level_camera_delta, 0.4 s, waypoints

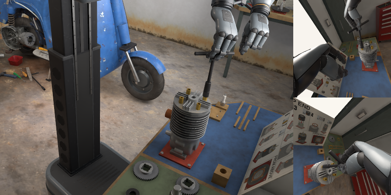R 245 373 830, -23 97 1, 24 7 -97, 0, tips 17 37 123, 24 51 124, 6 54 124, -13 56 120. L 384 411 979, -27 95 -14, -4 13 99, 8, tips 17 -30 123, 25 -63 125, 6 -44 75, -13 -40 66. Base. Camera 755, 5 55 83, 100 -9 0

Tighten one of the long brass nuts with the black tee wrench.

R499501490509500499500t500525489i499488495m500488493r500495498 L500500500500500500501t500500500i500499500m500500500r500500500 B500500500
